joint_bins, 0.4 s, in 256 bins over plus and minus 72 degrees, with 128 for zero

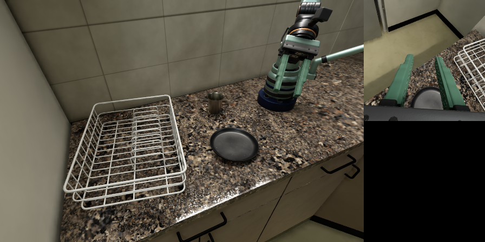R joints 0 -19 133 13 169, 450 -2 301, 79 0 -61, 11 -98 16, 36. Camera 933 -43 536, -69 -38 -62, -45 89 -4

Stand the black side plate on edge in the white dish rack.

129 170 143 59 119 87
